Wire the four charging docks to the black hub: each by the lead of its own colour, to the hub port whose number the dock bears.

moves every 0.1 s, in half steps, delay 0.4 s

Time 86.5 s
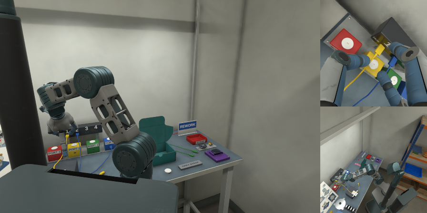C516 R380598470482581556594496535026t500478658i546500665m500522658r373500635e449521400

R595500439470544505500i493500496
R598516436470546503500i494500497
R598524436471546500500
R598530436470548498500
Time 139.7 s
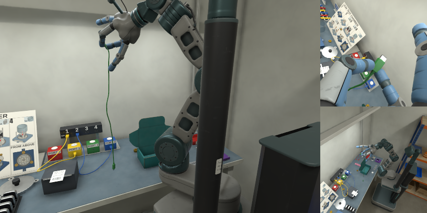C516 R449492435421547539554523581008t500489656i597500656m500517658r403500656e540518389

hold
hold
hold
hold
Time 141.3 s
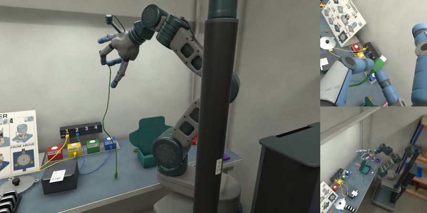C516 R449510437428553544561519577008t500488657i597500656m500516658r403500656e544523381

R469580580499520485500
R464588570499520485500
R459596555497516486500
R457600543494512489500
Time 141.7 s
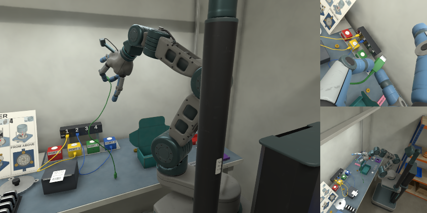C516 R445528453441562552573513567008t500488657i597500656m500516658r403500656e535518381

R455604534494510489500t500533476m500448446
R453606527495508490500
R451608522495508492500
R453608522493508491500
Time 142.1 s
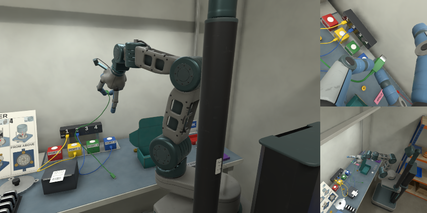C516 R438547469456569557582506556008t500488657i597500656m500516658r403500656e521513386

R450608524494508489500
R450606524495508490500
R456594524497508492500
R463580524496506494500
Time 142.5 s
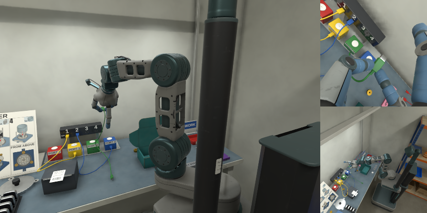C516 R427573476467576556587501550008t500488657i597500656m500516658r403500656e502512398

R470564527
R476552529
R483538528500500500500
R486530525
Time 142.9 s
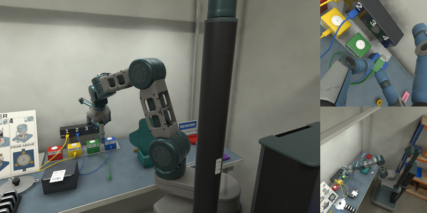C516 R418595481476580555590496544008t500488657i597500656m500516658r403500656e485518407

R492518516
Rt500535472m500449452
hold
hold
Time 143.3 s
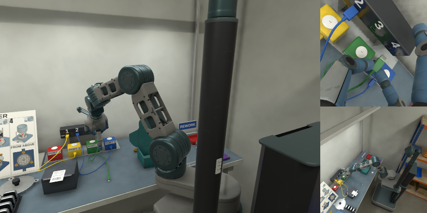C516 R414605487478581554590496543008t500488657i597500656m500516658r403500656e480522412

hold
Rt500534476i508500496m500449451
Ri517500490
hold
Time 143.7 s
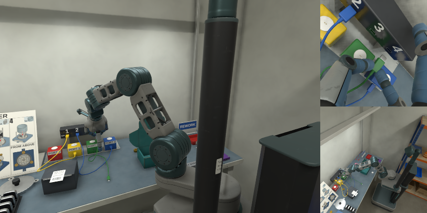C516 R413607489478581554590496543008t500489657i597500656m500516658r403500656e478523414

Rt500534475
hold
hold
hold
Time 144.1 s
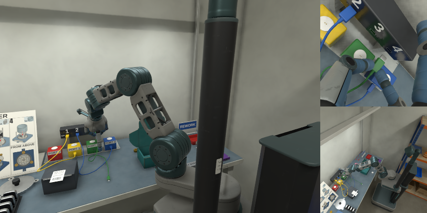C516 R413607489478581554590496543008t500489657i610500649m500516658r403500656e478523414

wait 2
R495506513499506504500
R491510524497510507500
R492508525498508506500
R494502515
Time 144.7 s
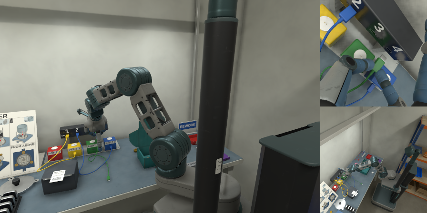C516 R413607489478581554590496543008t500489657i614500646m500516658r403500656e478523414

R497500507
R498500506
R498496506
R498492506
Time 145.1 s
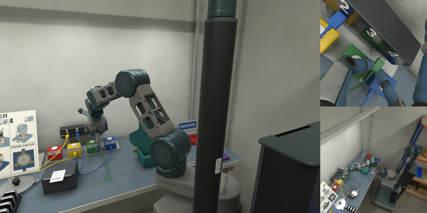C516 R412609493478581554592500539008t500489657i614500646m500516658r403500656e476525417

R498490506
R498490506501500503500
R498492506
hold
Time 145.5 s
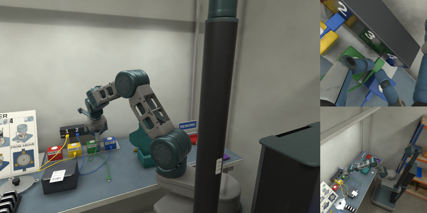C516 R411608494478581554592499539008t500489657i614500646m500516658r403500656e476526417

hold
R497496507
R496498509
R495498513
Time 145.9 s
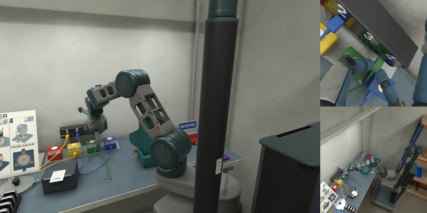C516 R411607494477581554592500539008t500489657i614500646m500516658r403500656e476526417

R494496515
R493496517
R493496519
hold
hold
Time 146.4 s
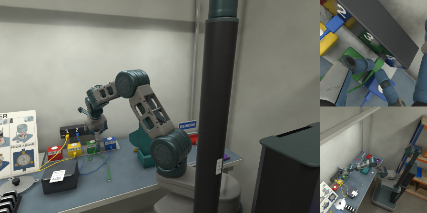C516 R411607494478581554592500539008t500489657i614500646m500516658r403500656e476526418

hold
R496500509
R499500508
R499498508
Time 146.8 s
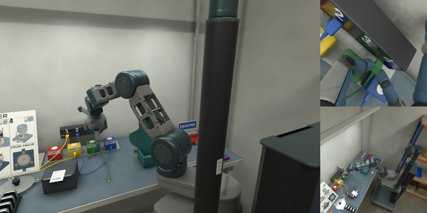C516 R410607495478581554592500539008t500489657i614500646m500516658r403500656e476526419

R499496508
R498494510498500506500
R498496510495500513500
R498498510497500514500
R498500510
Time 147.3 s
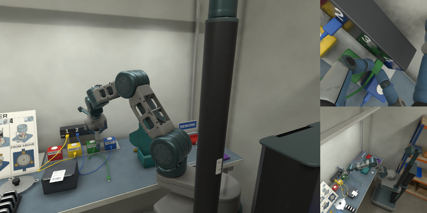C516 R410607495477581554592500539008t500489657i614500646m500516658r403500656e476526418

R496502509503500497500
R496504509507500488500
R495504509509500482500
R495502507509500482500
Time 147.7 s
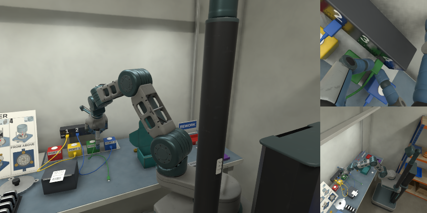C516 R410607495473581552592506539008t500488657i614500646m500516658r403500656e478525419

R497500507506500490500
R496496509
R498494510499500508500
R498492510496500516500
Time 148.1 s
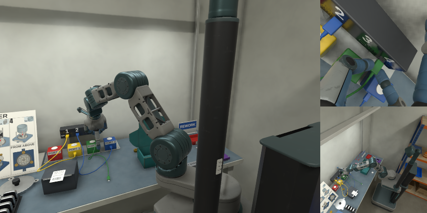C516 R410608495482581555592494539008t500489657i614500646m500516658r403500656e473528418

R500494511493500519500
R500496511493500517500
R500498511498500512500
R498500510500500506500
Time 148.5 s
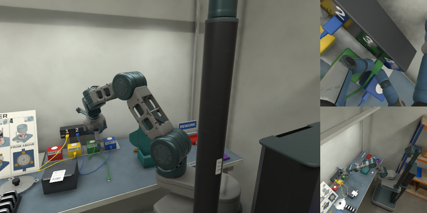C516 R410607495479581555592498539008t500489657i614500646m500516658r403500656e475527418

R496504509503500497500
R496504509507500488500
R495504509508500484500
R495502509508500484500
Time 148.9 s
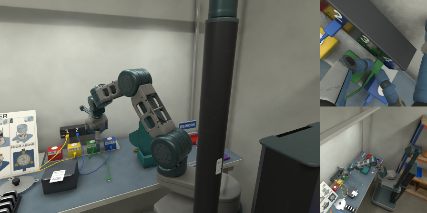C516 R410607495473581552592506539008t500488657i614500646m500516658r403500656e478525419

R496498509503500497500
R499496508496500509500
R501496509496500511500
hold
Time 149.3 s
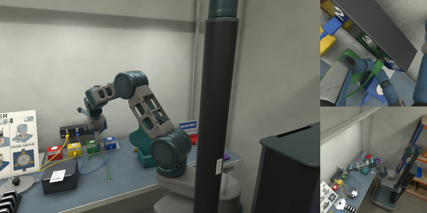C516 R410608495481581555592495539008t500489657i614500646m500516658r403500656e473528418

hold
R498500512
R497500514
hold
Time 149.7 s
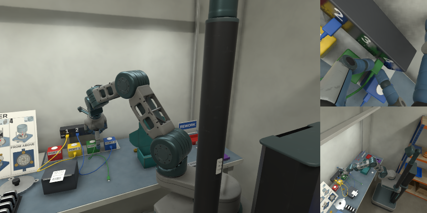C516 R410607495477581554592500539008t500489657i614500646m500516658r403500656e476526419

hold
hold
R497498507
hold
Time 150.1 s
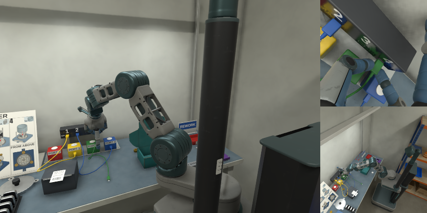C516 R410607496477581554592500539008t500489657i614500646m500516658r403500656e475527419

R500496506
R500494506501500503500
R499494508499500508500
R501494509498500512500
R501496509498500512500
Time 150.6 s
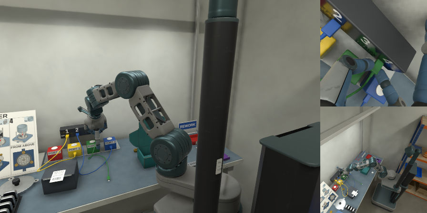C516 R410607496477581554592500539008t500489657i614500646m500516658r403500656e475527419

R499500508
R497502507503500497500
R496504505507500488500
R496504505509500482500
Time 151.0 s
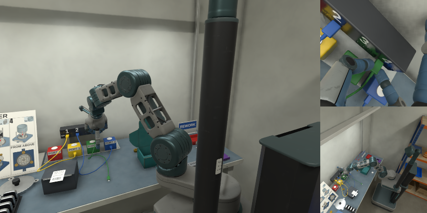C516 R410607496473581552592506539008t500488658i614500646m500516658r403500656e478525420

R496502505507500481500
R498498506504502489500
R497496507
R499494508499500508500
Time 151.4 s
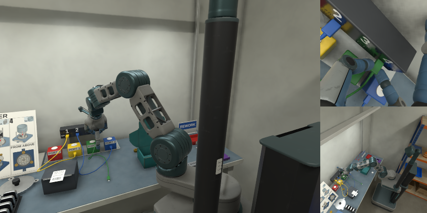C516 R410608496477581554592500539008t500488657i614500646m500516658r403500656e476526419

R501492509496500516500
R501492509493500519500
R501494509493500517500
R501496509498500512500
